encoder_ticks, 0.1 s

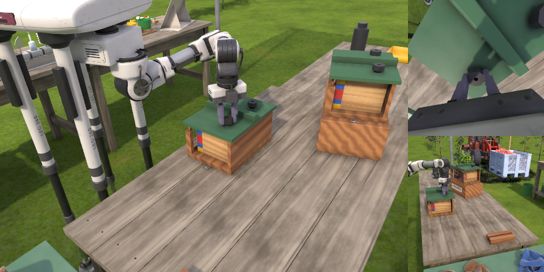R joints -65 99 69 128 70 100 161, 594 -3 172, 0 0 -100, 74 67 0, 33. Torso joints 571. Base. Camera 905 -844 672, -36 77 -53, 91 40 -5
1313,3172,2838,3499,2848,3190,3885,33,571,0,0,2048

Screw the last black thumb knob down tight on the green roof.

1313,3172,2838,3499,2848,3190,3884,48,571,0,0,2048
